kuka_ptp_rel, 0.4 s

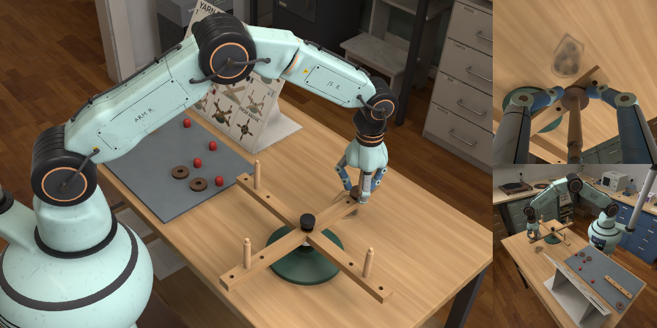R joints 42 48 71 3 57 43, 459 -415 99, -1 0 -100, 6 -100 0, 40, tips 0 -28 146, 24 14 145, -25 14 146. Torso joints 317. Base. Camera -504 -771 1039, 62 44 -65, 57 -82 -1

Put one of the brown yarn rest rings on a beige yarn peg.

GRIP(38.0)
SET_thumb({thumb_x 0.0, thumb_y -3.6, thumb_z 1.0})
SET_index({index_x 5.1, index_y 2.6, index_z 1.7})
SET_middle({middle_x -5.7, middle_y 2.6, middle_z 2.2})
